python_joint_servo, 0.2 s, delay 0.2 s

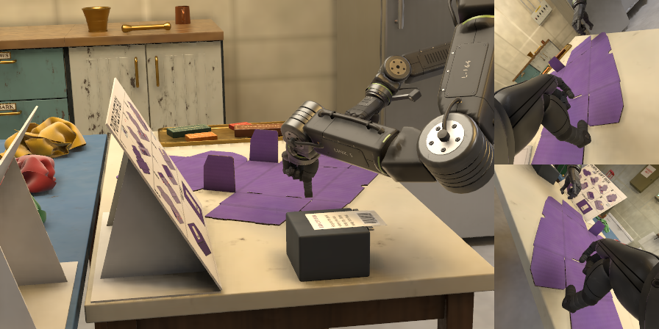R joints 9 63 -38 115 86 -37 -44, 395 -190 41, 9 19 -98, 42 89 21, 29, tips 13 11 91, 13 68 91, 5 36 63, -9 34 55, -18 32 50. L joints -5 45 -13 115 76 -57 -48, 395 186 42, 9 -19 -98, -41 89 -21, 28, tips 12 -11 91, 13 -67 91, 5 -37 63, -8 -33 55, -18 -33 50. Torso joints 688. Base. Camera -104 1609 497, 39 -89 -26, -92 -39 -3
right.servo_j([0.160, 1.102, -0.667, 1.999, 1.501, -0.647, -0.768])
right.gripper.move(0.029)
right.move_thumb(0.013, 0.011, 0.091)
right.move_index(0.013, 0.068, 0.091)
right.move_middle(0.005, 0.036, 0.063)
right.move_ring(-0.009, 0.034, 0.055)
right.move_little(-0.018, 0.032, 0.050)
left.servo_j([-0.085, 0.790, -0.232, 2.006, 1.325, -0.996, -0.832])
left.gripper.move(0.028)
left.move_thumb(0.012, -0.011, 0.091)
left.move_index(0.013, -0.067, 0.091)
left.move_middle(0.005, -0.037, 0.063)
left.move_ring(-0.008, -0.033, 0.055)
left.move_little(-0.018, -0.033, 0.050)
torso.move(0.688)
base.move(0.000, 0.000, 0.000)

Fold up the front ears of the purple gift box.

right.servo_j([0.138, 1.025, -0.700, 1.897, 1.503, -0.619, -0.870])
right.move_thumb(0.013, 0.011, 0.090)
left.servo_j([-0.087, 0.738, -0.280, 1.899, 1.319, -0.947, -0.936])
left.move_thumb(0.012, -0.011, 0.090)
left.move_ring(-0.008, -0.034, 0.055)
left.move_little(-0.018, -0.033, 0.051)
